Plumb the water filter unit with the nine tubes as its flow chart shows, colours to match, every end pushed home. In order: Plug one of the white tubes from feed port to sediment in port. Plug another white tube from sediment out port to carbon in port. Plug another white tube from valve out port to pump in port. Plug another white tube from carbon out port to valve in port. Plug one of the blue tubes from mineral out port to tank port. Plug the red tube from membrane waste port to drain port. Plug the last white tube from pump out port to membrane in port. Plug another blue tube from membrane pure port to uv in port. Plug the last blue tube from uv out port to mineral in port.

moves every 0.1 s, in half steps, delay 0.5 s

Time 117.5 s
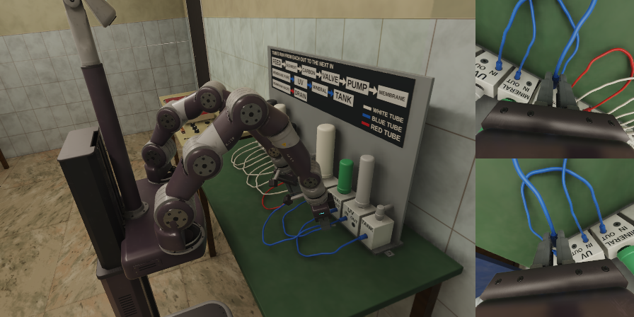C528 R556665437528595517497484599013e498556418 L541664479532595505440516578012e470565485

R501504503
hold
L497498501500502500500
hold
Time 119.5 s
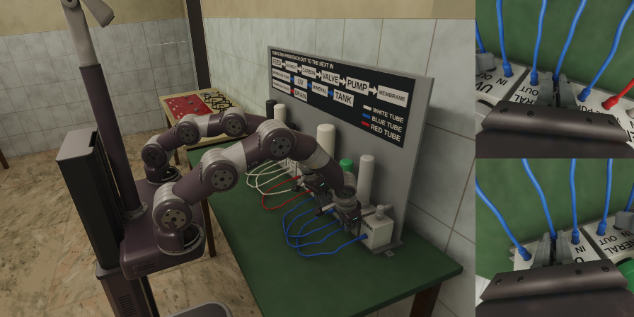C528 R577677448521594528467479592013e514578421 L566677479533594492466520592012e487589489

hold
R521498508 L521498508
R509500504 L509498504
R499500502 L498498499
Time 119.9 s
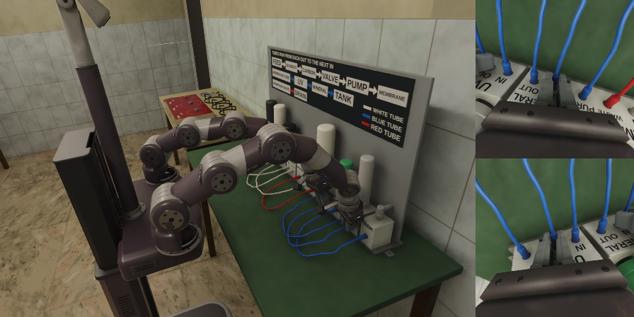C528 R577677448518594528467479592013e515581421 L566677479531595491466520592012e488593490

R494500499 L492498498
R491500500 L492498498
L491498500
hold
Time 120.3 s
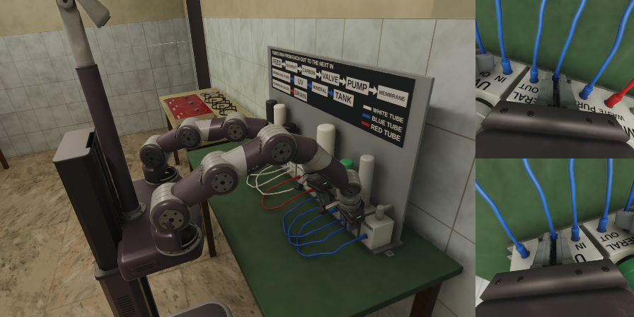C528 R578677448519594528467479592013e516581421 L567677480532594491466520592012e488593490

hold
R493500501500500500510 L492498498500500500510
R493500501500500500509 L494498499499500502509
R497500501
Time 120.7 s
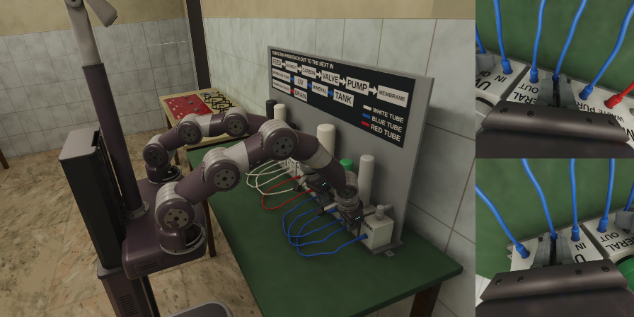C528 R578677448522593529467479592013e514578421 L567677480535593492467521592012e487589489

R500496500500500500508 L499496502500500500508
R492482494 L489484504
R481462484 L474464503
R467444471 L456442503
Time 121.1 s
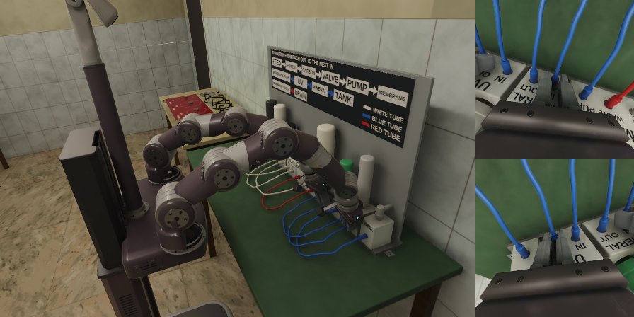C528 R578677448522593529467479592021e514577421 L567677480535593492467520592022e486588489

R453436460499500502500 L438436504
R441442452 L422442505
R436454447 L413454505499500502500
R434464444 L412466504
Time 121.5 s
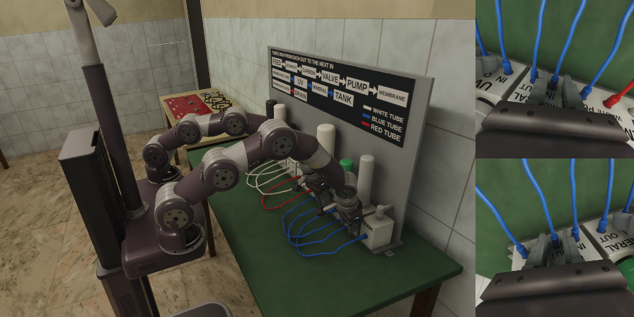C528 R578676448522593529467479592030e513576420 L566676480535593492467520592030e485587489

R434472444 L413474505
R446484456498500504500 L429482504
R462490468 L450490503
R481496484 L472498502
